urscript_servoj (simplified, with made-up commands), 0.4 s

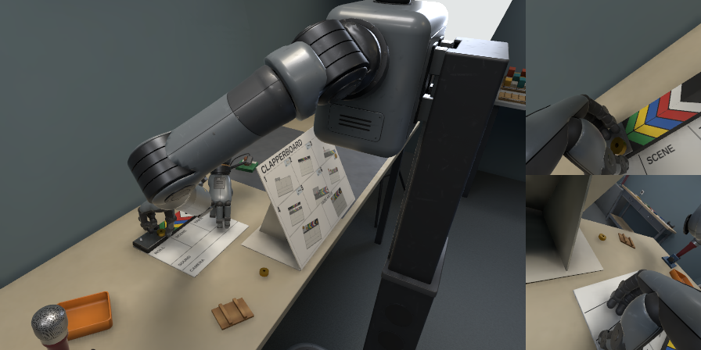R joints 57 30 -93 77 112 -43 -84, 427 -14 20, 0 0 -100, -50 87 0, 34, tips 17 22 124, 26 72 125, 6 71 124, -13 40 66. L joints 42 46 -91 89 5 -49 102, 537 145 39, -1 0 -100, -100 -6 1, 35, tips 17 -21 124, 26 -72 125, 6 -72 125, -13 -40 66. Torso joints 854. Base. Camera -115 779 711, 41 -77 -49, -87 -49 4
right: servoj([0.9894, 0.5305, -1.6268, 1.3434, 1.9581, -0.7536, -1.4584])
right: rq_move(166)
right: set_thumb([0.017, 0.022, 0.124])
right: set_index([0.026, 0.072, 0.125])
right: set_middle([0.006, 0.071, 0.124])
right: set_ring([-0.013, 0.040, 0.066])
left: servoj([0.7316, 0.8020, -1.5950, 1.5559, 0.0898, -0.8505, 1.7717])
left: rq_move(163)
left: set_thumb([0.017, -0.021, 0.124])
left: set_index([0.026, -0.072, 0.125])
left: set_middle([0.006, -0.072, 0.125])
left: set_ring([-0.013, -0.040, 0.066])
set_torso([0.854])
set_base([0.000, 0.000, 0.0000])

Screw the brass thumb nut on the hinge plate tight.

right: servoj([0.9740, 0.5198, -1.6171, 1.3168, 1.9685, -0.7627, -1.4854])
right: rq_move(161)
right: set_thumb([0.017, 0.020, 0.124])
right: set_middle([0.006, 0.072, 0.124])
left: servoj([0.6610, 0.5469, -1.4132, 1.4082, 0.2362, -1.3921, 2.1537])
left: set_ring([-0.013, -0.041, 0.066])
set_base([0.000, 0.000, -0.0001])
